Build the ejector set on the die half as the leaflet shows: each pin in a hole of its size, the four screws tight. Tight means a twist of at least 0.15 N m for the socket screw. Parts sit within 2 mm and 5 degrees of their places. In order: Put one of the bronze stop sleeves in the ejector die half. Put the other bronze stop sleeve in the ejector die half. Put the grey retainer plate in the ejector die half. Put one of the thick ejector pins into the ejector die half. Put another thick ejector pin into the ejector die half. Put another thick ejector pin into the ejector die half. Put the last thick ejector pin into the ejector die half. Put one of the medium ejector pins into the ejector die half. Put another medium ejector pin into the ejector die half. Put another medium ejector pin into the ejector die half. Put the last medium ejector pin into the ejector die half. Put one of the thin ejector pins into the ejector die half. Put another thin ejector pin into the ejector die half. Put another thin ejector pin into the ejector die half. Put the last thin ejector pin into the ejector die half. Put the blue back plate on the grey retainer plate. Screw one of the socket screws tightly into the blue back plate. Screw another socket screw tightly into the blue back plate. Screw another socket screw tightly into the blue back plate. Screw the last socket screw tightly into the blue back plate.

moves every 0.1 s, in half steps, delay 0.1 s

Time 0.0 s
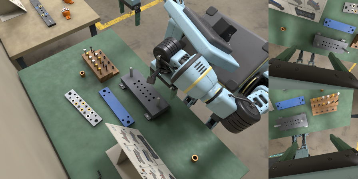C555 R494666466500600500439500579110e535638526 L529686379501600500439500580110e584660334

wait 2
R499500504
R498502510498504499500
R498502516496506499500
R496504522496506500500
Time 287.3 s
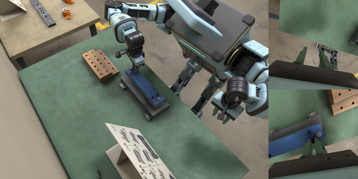C555 R499728438500600500465500594011e469685507 L592717361500600500435500576042e662689347

R501500498500620500500
R501500498500620500500
R501500498500618500500
R501500498502618501500e505478503
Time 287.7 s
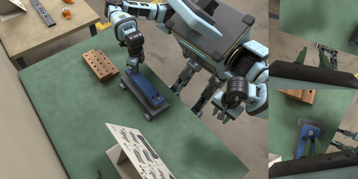C555 R499728438500600500552500585011e470682508 L592717361500600500435500576042e662689347

R501500498502618501500
R501500498499618502500
R501500498499618502500e508476502
R499500497499620502500
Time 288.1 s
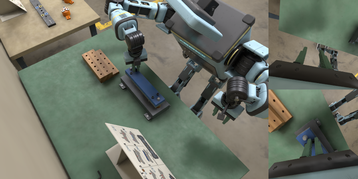C555 R499728438500600500599500512011e471678509 L592717361500600500435500576042e662689347

R499500497499618502500
R499500497499618502500e508478502
R499500497502618501500
R499500497502618501500
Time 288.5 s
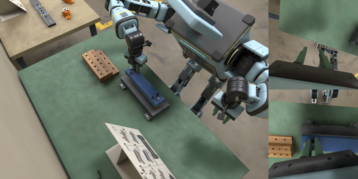C555 R500728438500600500572500430011e473673510 L592717361500600500435500576042e662689347

R498500499501620503500e511474501
R498500499501618503500
R498500499501618503500e513472502
R498500499501618503500
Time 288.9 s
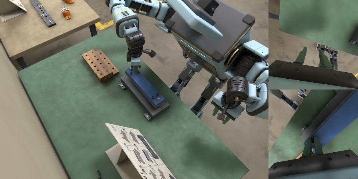C555 R500728438500600500490500401011e474668510 L592717361500600500435500576042e662689347

R497500501502610501500
R497500501500568500500
R497500501500524500500
hold
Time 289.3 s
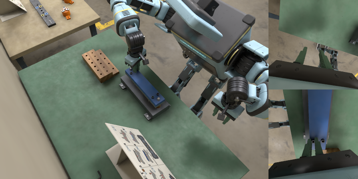C555 R500728437500600500432500426011e477664511 L592717361500600500435500576042e662689347

hold
R497500501500450500510
R497498501500400500506e483538494
R497500501500382500500
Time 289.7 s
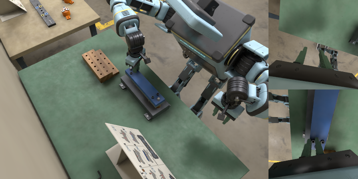C555 R499728438500600500452500412021e476665510 L592717361500600500435500576042e662689347

R500502500500380500500
R502500501500382500500
R502500501500382500500e493520497
R500500500500382500500
